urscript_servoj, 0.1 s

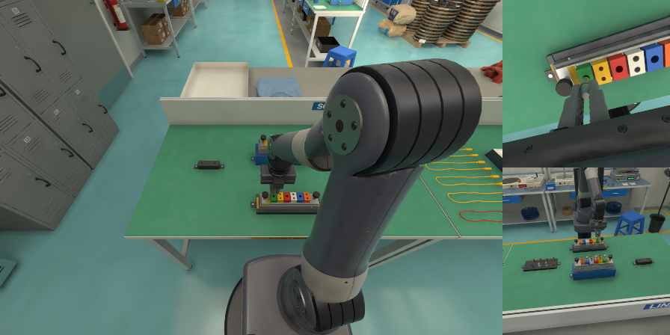R joints -12 22 112 0 46 12, 383 68 118, 0 0 -100, 0 -100 0, 10. Torso joints 494. Base. Head 0 52. Camera 16 154 713, 62 0 -78, 0 -100 0
servoj([-0.2070, 0.3878, 1.9564, -0.0033, 0.7952, 0.2115])
rq_move(231)
set_torso([0.494])
set_base([0.000, 0.000, 0.0000])
set_head([0.0011, 0.9002])

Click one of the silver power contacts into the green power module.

servoj([-0.2050, 0.4003, 1.9579, -0.0031, 0.7808, 0.2093])
rq_move(255)
set_base([0.000, 0.000, 0.0001])
